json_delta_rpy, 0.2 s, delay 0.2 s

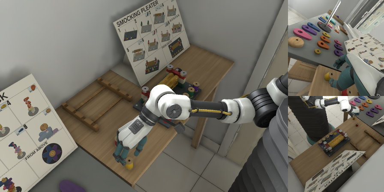R 519 -179 62, 15 9 -98, 85 49 17, 40, tips 15 19 124, 24 74 126, 7 74 125, -10 40 66, -21 39 60. Base. Camera 559 261 789, -12 -69 -71, -99 14 3

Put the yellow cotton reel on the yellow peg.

{"arm": {"position": {"x": -0.4, "y": -0.1, "z": -5.0}}}
